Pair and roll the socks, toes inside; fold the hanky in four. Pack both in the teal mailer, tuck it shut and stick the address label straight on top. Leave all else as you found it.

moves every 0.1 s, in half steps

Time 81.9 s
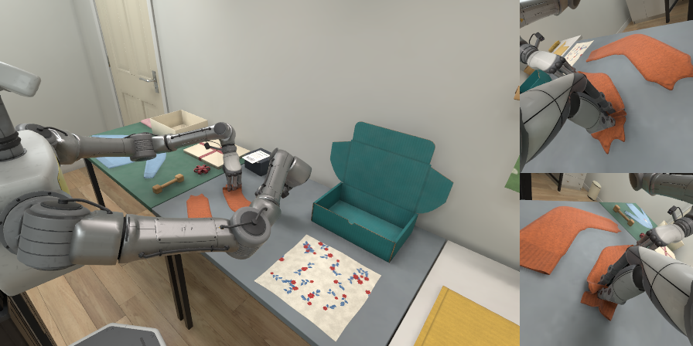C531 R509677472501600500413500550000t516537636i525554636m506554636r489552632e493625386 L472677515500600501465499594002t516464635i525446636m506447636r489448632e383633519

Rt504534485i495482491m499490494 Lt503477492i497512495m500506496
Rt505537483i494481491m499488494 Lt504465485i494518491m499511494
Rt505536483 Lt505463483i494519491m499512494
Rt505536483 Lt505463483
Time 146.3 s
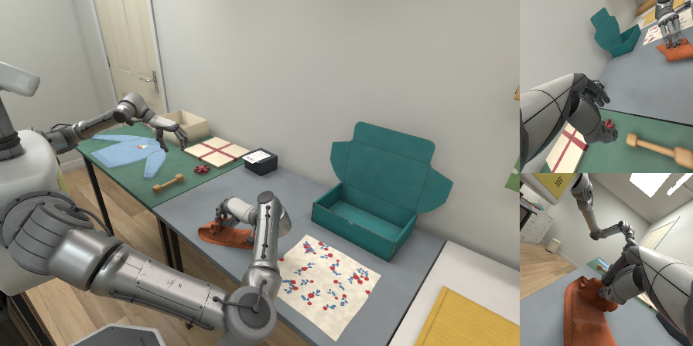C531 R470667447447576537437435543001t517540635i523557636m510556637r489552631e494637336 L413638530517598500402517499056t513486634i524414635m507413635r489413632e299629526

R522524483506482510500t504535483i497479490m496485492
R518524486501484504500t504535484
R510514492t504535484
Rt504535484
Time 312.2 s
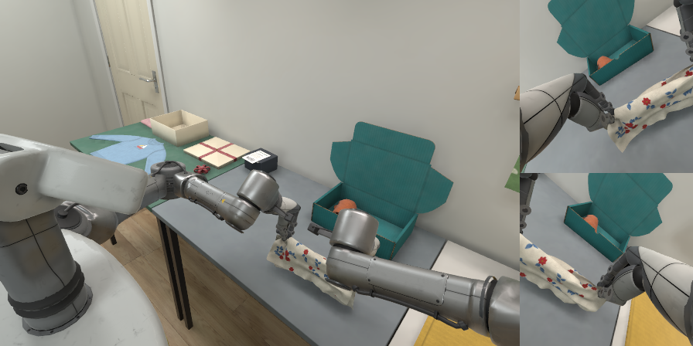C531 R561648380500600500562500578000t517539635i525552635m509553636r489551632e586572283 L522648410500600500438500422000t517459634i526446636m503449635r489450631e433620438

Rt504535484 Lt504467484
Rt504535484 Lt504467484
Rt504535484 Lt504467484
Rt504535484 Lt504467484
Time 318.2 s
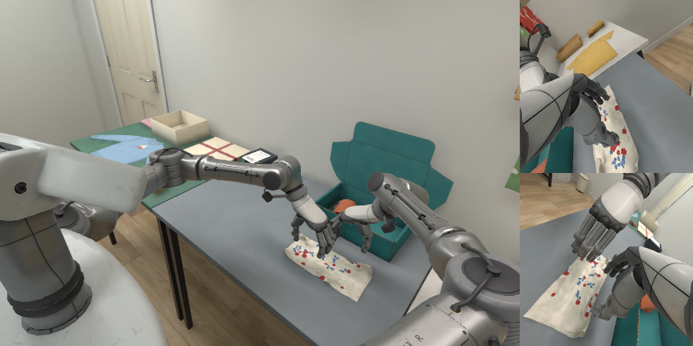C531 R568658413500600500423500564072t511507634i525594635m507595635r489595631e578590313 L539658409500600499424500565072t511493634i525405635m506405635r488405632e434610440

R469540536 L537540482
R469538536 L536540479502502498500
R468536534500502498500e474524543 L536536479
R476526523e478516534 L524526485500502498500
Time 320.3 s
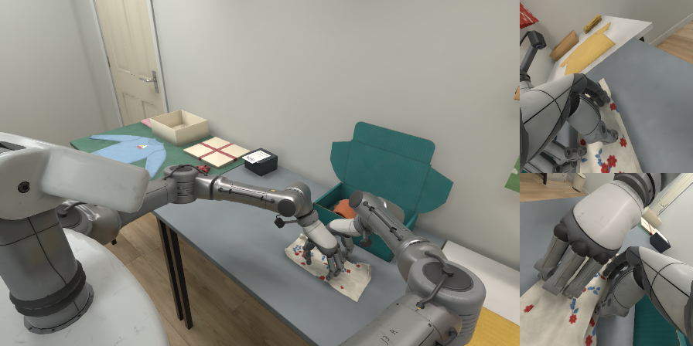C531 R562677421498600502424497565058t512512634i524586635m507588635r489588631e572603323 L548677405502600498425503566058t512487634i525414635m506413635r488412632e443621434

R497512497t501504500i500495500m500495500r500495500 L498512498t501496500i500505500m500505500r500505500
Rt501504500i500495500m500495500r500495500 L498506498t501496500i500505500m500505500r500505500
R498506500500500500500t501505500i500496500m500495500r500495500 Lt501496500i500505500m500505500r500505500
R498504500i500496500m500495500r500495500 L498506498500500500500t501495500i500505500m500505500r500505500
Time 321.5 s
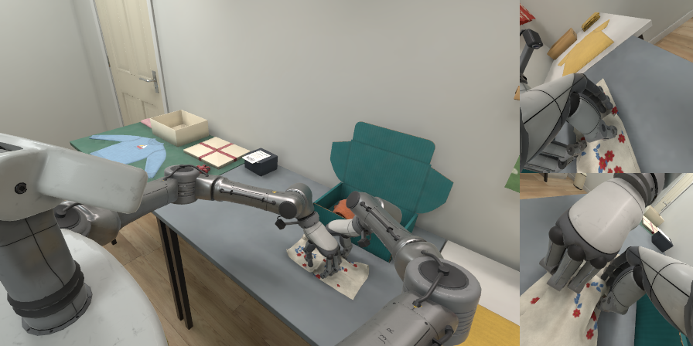C531 R562678421500600500424499565033t514522634i525574635m507569635r489569631e572603324 L548678405500600500425500566033t514480634i525432635m506431635r489432632e444621434

Rt501505500i500495500m500495500r500495500 L498502500t501494500i500505500m500505500r500506500
R501502496498502498500t501505500i500495500m500495500r500495500 L498502498500500500500t501493500i500505500m500505500r500506500
Rt501505500i500495500m500495500r500495500 Lt501493500i500505500m500505500r500506500
R500502498498500498500t501505500i500495500m500495500r500495500 L498502498500500502500t501493500i500505500m500505500r500506500
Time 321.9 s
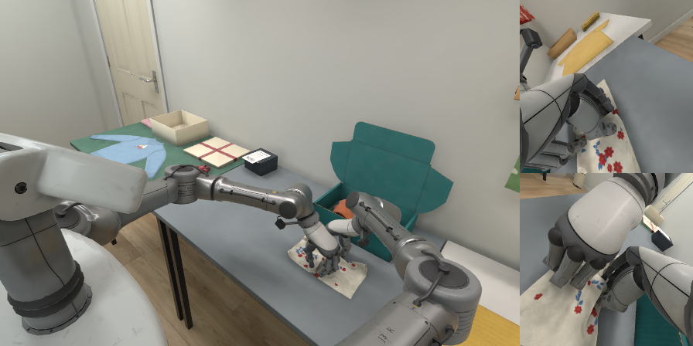C531 R562677421500600500425500566023t515527634i525569636m507564635r489564632e572603324 L548677405500600500425500566023t514476634i525437636m507436635r489439632e444621434

Rt501505500i500494500m500495500r500494500 Lt501493500i500505500m500505500r500506500
Rt501505500i500494500m500495500r500494500 L500502498t501493500i500506500m500505500r500506500
Rt501505500i500494500m500495500r500494500 L498502498502498500500t501492500i500506500m500505500r500506499
Rt501505500i500494499m500495500r500494500 Lt501492500i500506499m500505500
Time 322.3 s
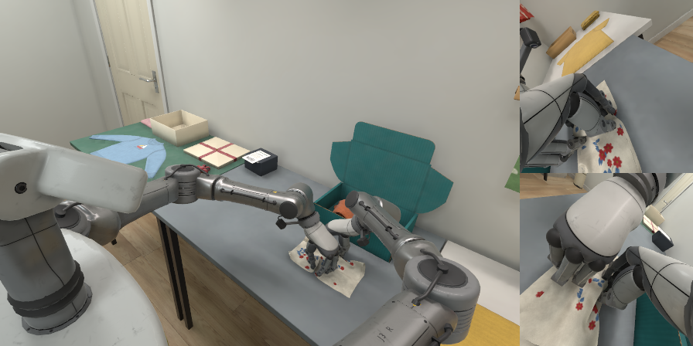C531 R561677421500600500425500566010t516534634i525563636m507557635r489556632e572603324 L548677405499600501425499566009t515469635i525444636m507442636r489447631e444621434

Rt501505500i500493499m500495500r500494500 L498502500500500500500t501492500i499506499m500505500
Ri499493500m500495500 Lt501492500m500506500r500501500
Rt501504500m500496500 Lt501491500
Rt501505500i499494499 Lt502491499
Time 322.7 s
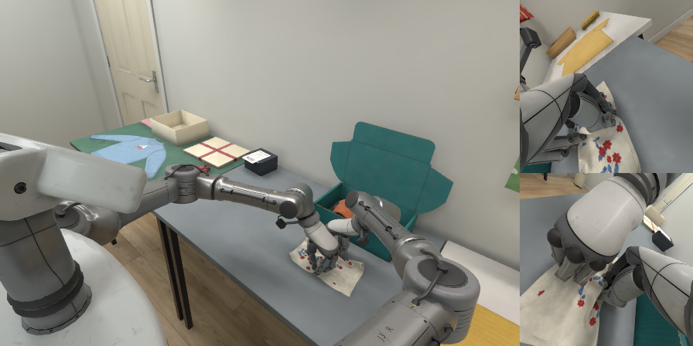C531 R561677421500600500425501566003t516536635i525558637m507553636r489551632e572603324 L548677405499600501425499566001t516464636i525447635m507447636r489448631e444620434

R501504496t501506500i500493498 Lt502486496i499505498m499504498
Rt501507500 Lt503474491i497512495m499508496
Rt501511497i498493498m499495498 L498504498t505463484i495519492m499511494
Rt503524491i496487495m499492496 Lt505462483i494519491m499512494
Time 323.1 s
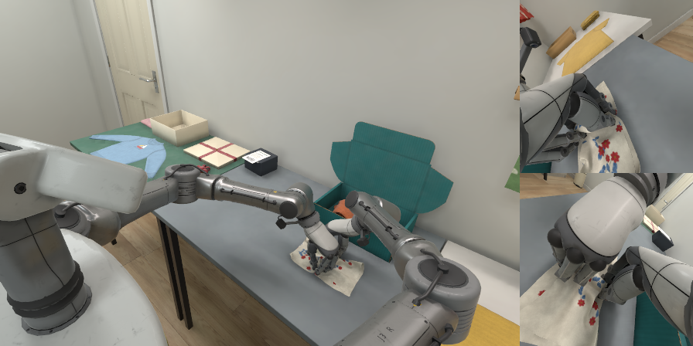C531 R562677421501600500425501566001t516537635i526555636m507553637r489551632e572602324 L548677405499600501425499566000t516463636i525448635m508447636r489448631e444620434

Rt504535484i494480491m499488493 Lt505462483
Rt505536483i495479490 Lt505461482
Rt505536484 Lt505461482
Rt504535484 Lt505461482
Rt504535484 Lt505461482
R500500498t504535484 L498500500t505461482
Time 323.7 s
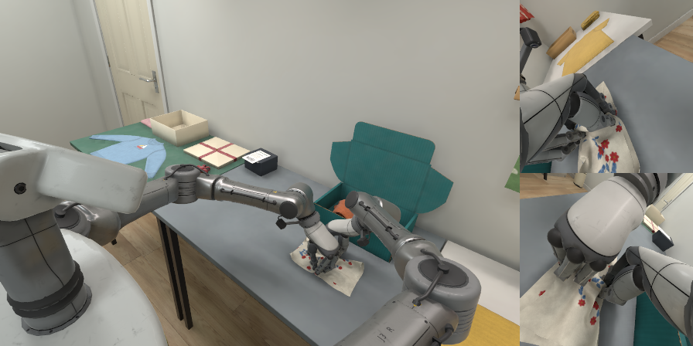C531 R562677421501600500425501566000t516538635i524554636m509553636r489551632e572602324 L548677405500600501425499566000t516463636i525449635m508447637r489448631e444620434

R500486498t504535484 L498486500t505461482
R498472498t504535484e499484504 L498472498498500500500t505461482
R498458498502500500500t504535484e502478498 L498458498t505461482
R499450496t504535484e502476498 L497450495500500498500t505461482
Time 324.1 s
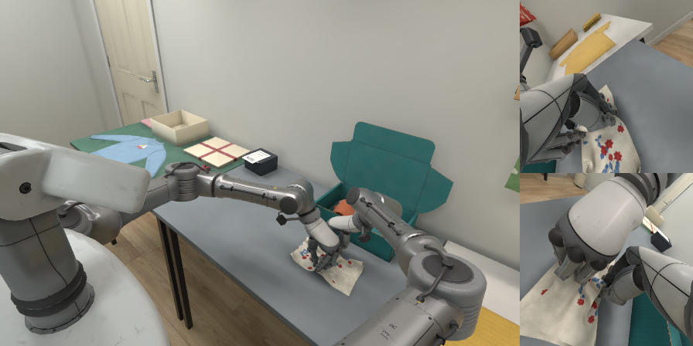C531 R562673421501600500425501566000t516538635i524554636m509553636r489551632e573599323 L548673405500600500425500566000t516463636i525449635m508447637r489449631e444618435

R501444494502500500500t504535484e505474495 L499444496t505461482
R501438496502500498500t504535484e503470497 L501440496503500497500t505461482
R501438494502500498500t504535484e503470495 L501440494t505461482
R501434494502500498500t504535484e503468497 L501436496502500498500t505461482
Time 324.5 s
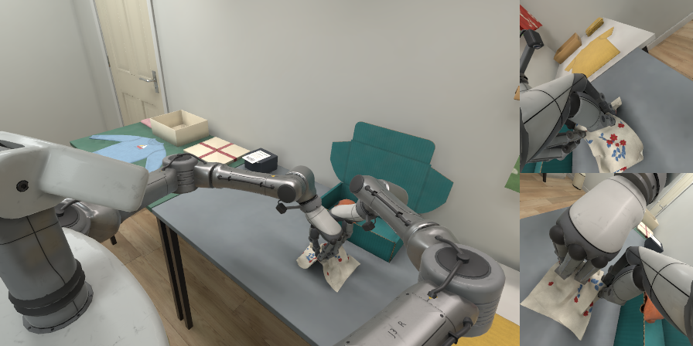C531 R562661420501600502425500566000t516538635i524554636m509553636r489551632e574592320 L548661404502600502425500566000t516463636i525449635m508447637r489449631e444612436

R501434494502500498500t504535484e501468494 L501434494502500498500t505461482
R501434494503500497500t504535484 L501434494502500498500t505461482
R501434494t504535484 L501432494502500498500t505461482
R501442494502500498500t504535484 L501442494502500498500t505461482
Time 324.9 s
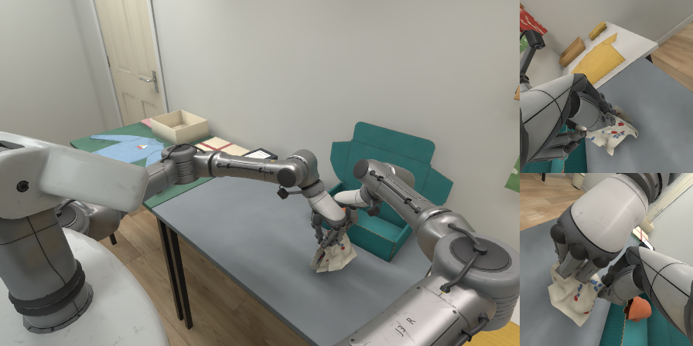C531 R563649420503600503425500566000t516538635i524554636m509553636r489551632e575584317 L549649404503600503425500566000t516463636i525449635m508447637r489449631e445605437

R498464498t504535484 L500464498t505461482
R498488498t504535484 Lt505461482
Rt504535484 Lt505461482
Rt504535484 L498500498t505461482
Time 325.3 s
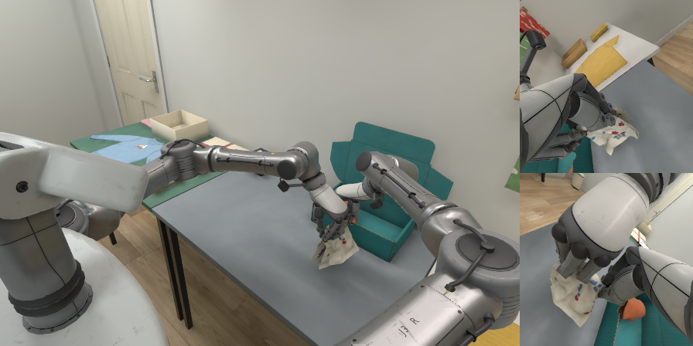C531 R563643419503600504425500566000t516538635i524554636m509553636r489551632e576582317 L549643404503600504425500566000t516463636i525449635m508447637r489449631e445602437

Rt504535484 Lt505461482
Rt504535484 Lt505461482
Rt504535484 L497498495t505461482
Rt504535484 Lt505461482
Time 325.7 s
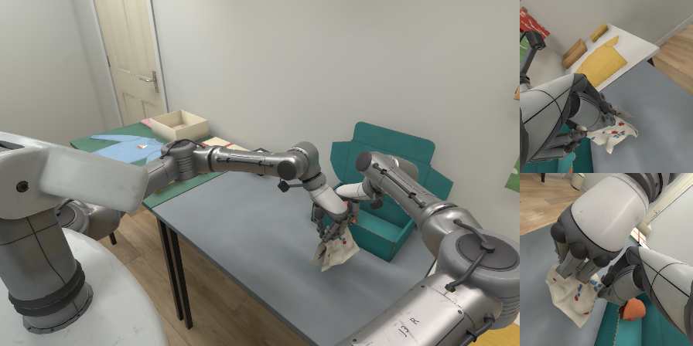C531 R563643419503600504425500566000t516538635i524554636m509553636r489551632e576582317 L549643403503600504425500566000t516463636i525449635m508447637r489449631e445602437

Rt504535484 Lt505461482
Rt504535484 Lt505461482
Rt504535484 Lt505461482
Rt504535484 Lt505461482
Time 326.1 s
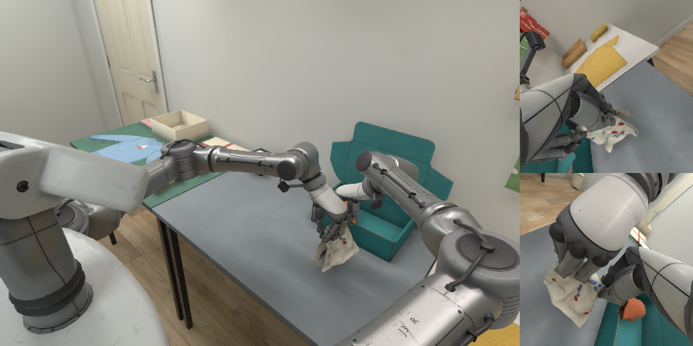C531 R563643419503600504425500566000t516538635i524554636m509553636r489551632e576582317 L549643403503600504425500566000t516463636i525449635m508447637r489449631e445602437

Rt504535484 Lt505461482
Rt504535484 Lt505461482
Rt504535484 Lt505461482
Rt504535484 Lt505461482
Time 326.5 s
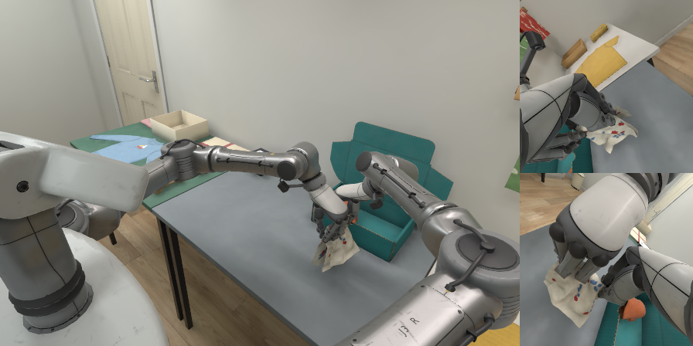C531 R563643419503600504425500566000t516538635i524554636m509553636r489551632e576582317 L549643403503600504425500566000t516463636i525449635m508447637r489449631e445602437

Rt504535484 Lt505461482
Rt504535484 Lt505461482
Rt504535484 Lt505461482
Rt504535484 Lt505461482
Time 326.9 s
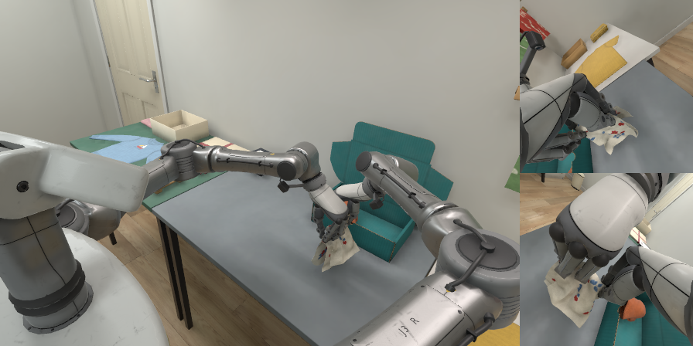C531 R563643419503600504425500566000t516538635i524554636m509553636r489551632e576582317 L549643403503600504425500566000t516463636i525449635m508447637r489449631e445602437

Rt504535484 Lt505461482
Rt504535484 Lt505461482
Rt504535484 Lt505461482
Rt504535484 L498498498t505461482
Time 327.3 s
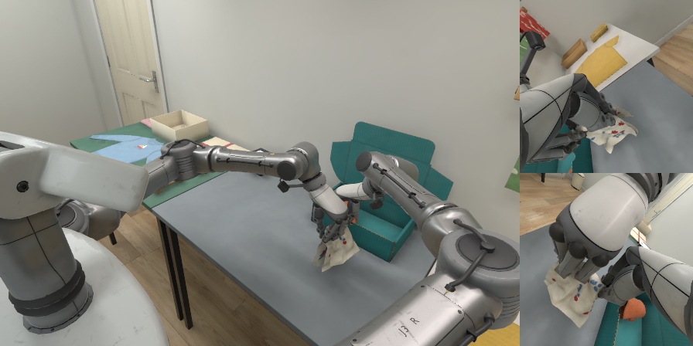C531 R563643419503600504425500566000t516538635i524554636m509553636r489551632e576582317 L549643403503600504425500566000t516463636i525449635m508447637r489449631e445602437

R515496489497500495500t504535484 L515496489497502495500t505461482
R540492478492502490500t504535484e496488501 L540494476492502490500t505461482
R559490468491502488500t504535484e498484500 L556492470491502488500t505461482
R561490465489502485500t504535484 L559490466491502486500t505461482
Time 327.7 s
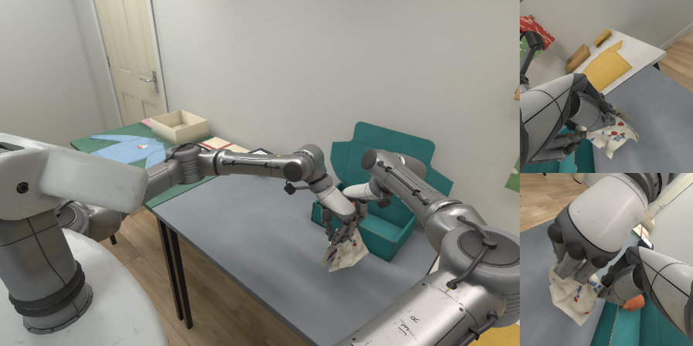C531 R571642416509600500426507566000t516538635i524554636m509553636r489551632e576579315 L556643400508600499426507567000t516463636i525449635m508447637r489449631e450605434

R559490466489502485500t504535484 L559490466489502485500t505461482
R559490468489502485500t504535484 L559492466489502485500t505461482
R561490469489502485500t504535484 L559492468489502483500t505461483
R559492466489502485500t504535484e496492507 L559492466489502483500t505461483
